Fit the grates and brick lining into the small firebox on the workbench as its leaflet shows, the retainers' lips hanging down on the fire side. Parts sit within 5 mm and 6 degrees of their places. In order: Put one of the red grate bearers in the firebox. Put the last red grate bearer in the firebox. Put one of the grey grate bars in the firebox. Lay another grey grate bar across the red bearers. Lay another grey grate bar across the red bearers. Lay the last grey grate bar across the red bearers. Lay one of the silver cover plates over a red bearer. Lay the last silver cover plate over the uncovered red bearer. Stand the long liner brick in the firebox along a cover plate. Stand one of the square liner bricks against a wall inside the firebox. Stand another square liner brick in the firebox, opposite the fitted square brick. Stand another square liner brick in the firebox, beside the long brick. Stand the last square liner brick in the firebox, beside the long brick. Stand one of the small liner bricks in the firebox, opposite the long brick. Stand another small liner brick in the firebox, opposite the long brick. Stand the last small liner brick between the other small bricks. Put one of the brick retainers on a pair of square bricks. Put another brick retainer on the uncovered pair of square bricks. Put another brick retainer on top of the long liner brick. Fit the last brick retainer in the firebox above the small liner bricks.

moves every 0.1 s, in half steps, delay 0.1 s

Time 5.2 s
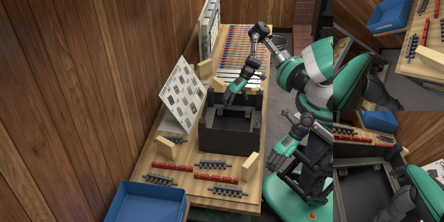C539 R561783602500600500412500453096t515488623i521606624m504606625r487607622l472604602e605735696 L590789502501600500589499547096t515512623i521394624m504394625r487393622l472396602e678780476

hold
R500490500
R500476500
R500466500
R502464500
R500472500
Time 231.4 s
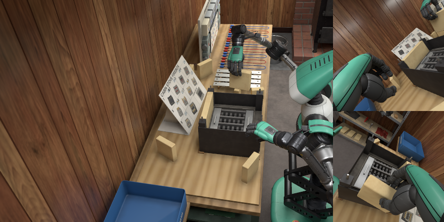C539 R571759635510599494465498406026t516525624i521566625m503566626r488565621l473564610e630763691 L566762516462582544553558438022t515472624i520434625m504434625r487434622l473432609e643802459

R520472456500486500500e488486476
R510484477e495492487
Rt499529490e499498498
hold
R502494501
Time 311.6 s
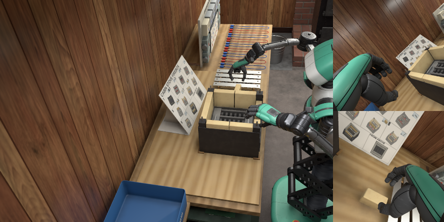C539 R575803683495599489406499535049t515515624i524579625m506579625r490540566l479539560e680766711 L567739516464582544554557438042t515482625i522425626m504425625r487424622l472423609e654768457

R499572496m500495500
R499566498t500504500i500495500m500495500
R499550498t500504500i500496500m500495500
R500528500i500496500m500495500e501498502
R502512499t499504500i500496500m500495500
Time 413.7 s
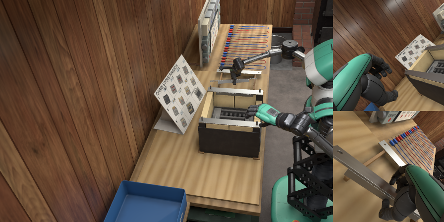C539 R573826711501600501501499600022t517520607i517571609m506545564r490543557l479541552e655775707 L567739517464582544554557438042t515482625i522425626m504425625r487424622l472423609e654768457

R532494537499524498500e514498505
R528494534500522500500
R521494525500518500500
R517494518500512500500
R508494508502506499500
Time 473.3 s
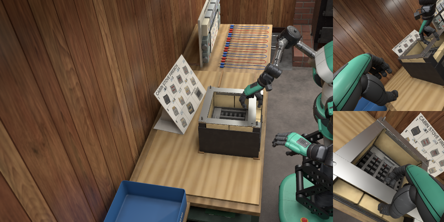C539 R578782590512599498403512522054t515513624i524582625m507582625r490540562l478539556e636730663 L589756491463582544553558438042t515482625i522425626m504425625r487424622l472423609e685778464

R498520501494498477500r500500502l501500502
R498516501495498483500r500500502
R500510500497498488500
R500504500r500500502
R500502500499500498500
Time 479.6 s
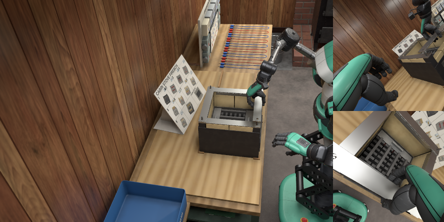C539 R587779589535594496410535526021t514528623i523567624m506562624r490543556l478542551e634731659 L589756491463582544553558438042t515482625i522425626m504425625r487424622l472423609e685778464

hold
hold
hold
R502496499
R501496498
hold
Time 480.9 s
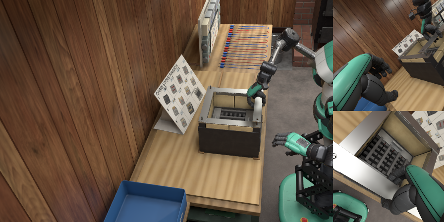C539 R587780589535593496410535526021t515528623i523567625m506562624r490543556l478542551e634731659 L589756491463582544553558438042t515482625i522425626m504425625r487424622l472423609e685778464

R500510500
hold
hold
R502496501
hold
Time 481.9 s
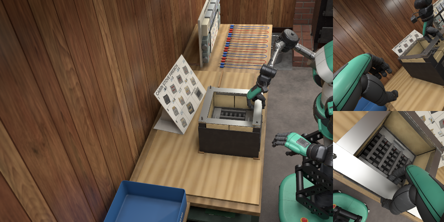C539 R587784589535593496410535526021t515528623i523567625m506562624r490543556l478542551e633732660 L589756491463582544553558438042t515482625i522425626m504425625r487424622l472423609e685778464

R501508502
R500504500
hold
hold
hold
R502500499t500504499i500496499m500499500
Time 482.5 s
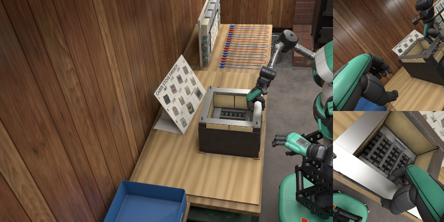C539 R587787589535593496410535526021t515528623i523567625m506562624r490543556l478542551e633733660 L589756491463582544553558438042t515482625i522425626m504425625r487424622l472423609e685778464

R502502501t500501500i500499500m500499500
R501502502t500499500i500501500m500501500
Rt500498500i500502500m500502500
R498498501t500498500i500502500m500503500
R496498501t500497500i500503500m500503500
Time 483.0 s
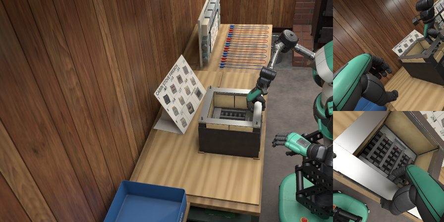C539 R587787589535594496410535526025t515526624i524569625m506564625r490543556l478542551e633734660 L589756491463582544553558438042t515482625i522425626m504425625r487424622l472423609e685778464

R496498501t500490500i500508500m500513500r500500503l501498503
R496498501t500483500i500514500m500517500r500499504l500499503
R494498502t500479500i500517500m500520500r500498507l501498506
R494498502t500488500i500511500l500499503
R495498503r499500503
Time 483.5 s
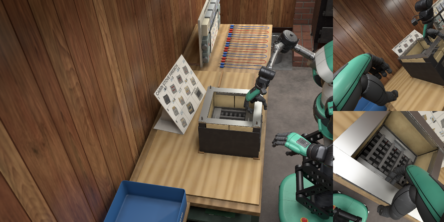C539 R585787589535594496410535526067t515505624i524587625m506586625r490541563l478540556e633734660 L589756491463582544553558438042t515482625i522425626m504425625r487424622l472423609e685778464

R495496503r500500502l500500502
R492486502r500500502
R490476503
R486460504r500500502l500500502e508484492
R485444506r500499501
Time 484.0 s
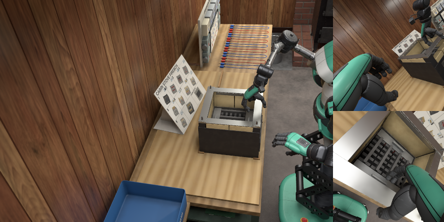C539 R583783590535593496410535526068t515505624i524588625m506588625r490541565l478540558e633734659 L589756491463582544553558438042t515482625i522425626m504425625r487424622l472423609e685778464

R491424513l501500501
R498412523l501499501
R506406538
R516406552e530472521
R522416562e535472532
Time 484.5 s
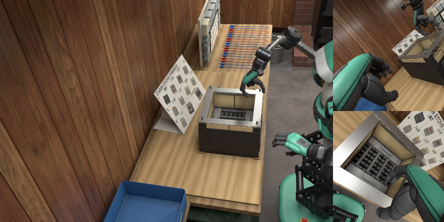C539 R583759597535594496410535526068t515505624i524588625m506588625r490540566l479539560e638726660 L589756491463582544553558438042t515482625i522425626m504425625r487424622l472423609e685778464

R527432563e534480537
R522456552e527488534
R516476537
R507488519
R502496506500500500500
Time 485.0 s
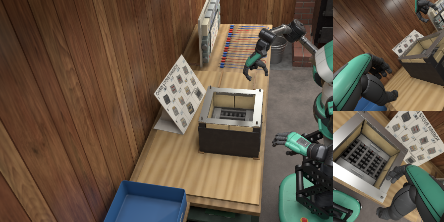C539 R588749609535594496410535526068t515505624i524588625m506588625r490540566l479539560e644723667 L589756491463582544553558438042t515482625i522425626m504425625r487424622l472423609e685778464

R500500500
hold
hold
hold
hold
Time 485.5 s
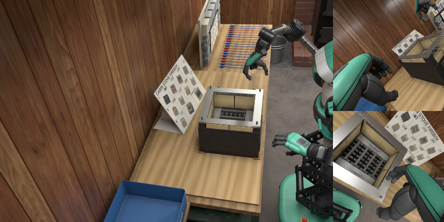C539 R588749609535594496410535526068t515505624i524588625m506588625r490540566l479539560e644723668 L589756491463582544553558438042t515482625i522425626m504425625r487424622l472423609e685778464

hold
hold
hold
hold
hold
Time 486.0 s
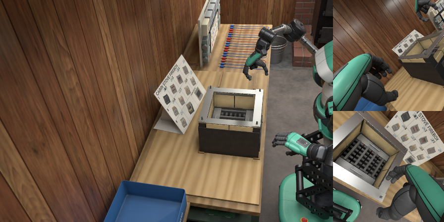C539 R588749609535594496410535526068t515505624i524588625m506588625r490540566l479539560e644723668 L589756491463582544553558438042t515482625i522425626m504425625r487424622l472423609e685778464

done
